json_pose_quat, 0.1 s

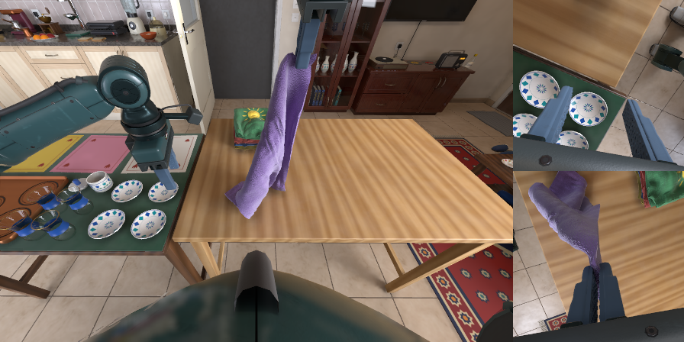R 465 -76 1235, 28 1 -96, 96 2 28, 5. L 414 196 1009, 5 0 -100, -98 -18 -5, 54. Base. Head 0 45. Camera 110 0 1324, 71 0 -71, 0 -100 0
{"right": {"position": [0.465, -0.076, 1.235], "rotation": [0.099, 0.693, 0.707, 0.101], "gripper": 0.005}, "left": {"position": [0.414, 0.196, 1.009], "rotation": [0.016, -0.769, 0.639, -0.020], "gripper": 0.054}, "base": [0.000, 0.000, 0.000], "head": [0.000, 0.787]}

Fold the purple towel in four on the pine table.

{"right": {"position": [0.465, -0.076, 1.255], "rotation": [0.100, 0.692, 0.708, 0.102], "gripper": 0.000}, "left": {"position": [0.414, 0.196, 1.028], "rotation": [0.016, -0.769, 0.639, -0.019]}}
